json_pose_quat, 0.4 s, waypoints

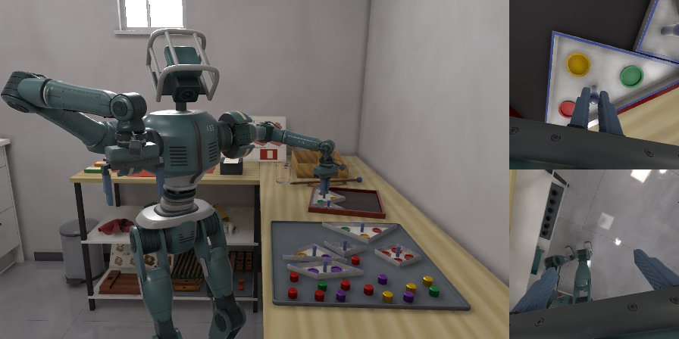R 382 -291 291, 0 0 -100, 0 -100 0, 110. L 120 653 47, 0 -1 -100, -5 -100 1, 13. Base. Camera 1216 -552 583, -78 57 -26, 59 81 1
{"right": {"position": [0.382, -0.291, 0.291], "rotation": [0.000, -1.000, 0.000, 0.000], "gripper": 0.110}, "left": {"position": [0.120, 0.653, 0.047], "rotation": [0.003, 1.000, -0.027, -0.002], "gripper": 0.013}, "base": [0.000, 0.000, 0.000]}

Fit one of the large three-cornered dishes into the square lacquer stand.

{"left": {"position": [0.120, 0.653, 0.046], "gripper": 0.028}}
